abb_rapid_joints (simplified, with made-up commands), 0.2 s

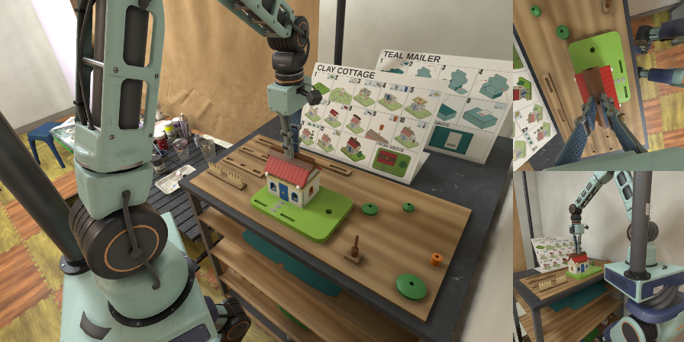R joints -15 19 11 107 -4 55 96, 440 187 178, -1 0 -100, -93 -38 1, 13. Torso joints 309. Base. Camera 113 -353 598, 30 74 -61, 89 -45 -11
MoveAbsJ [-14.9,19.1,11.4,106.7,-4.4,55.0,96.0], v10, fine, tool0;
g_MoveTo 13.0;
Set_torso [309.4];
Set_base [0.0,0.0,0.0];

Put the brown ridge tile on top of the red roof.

MoveAbsJ [-15.0,19.3,11.4,106.8,-4.5,54.8,96.1], v10, fine, tool0;
g_MoveTo 0.0;
